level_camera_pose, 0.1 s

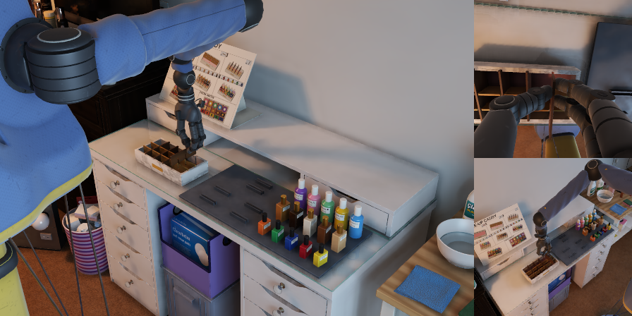R -178 1030 1807, 3 100 -6, 72 -6 -69, 0, tips 0 -10 176, 15 10 178, -15 10 178. Base. Camera 1136, -1 51 86, 100 1 0
R455757702503600494572494431000t500500500i500500500m500500500 B500500500

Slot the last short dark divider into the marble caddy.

R455759702t500523487i500482491m500482491
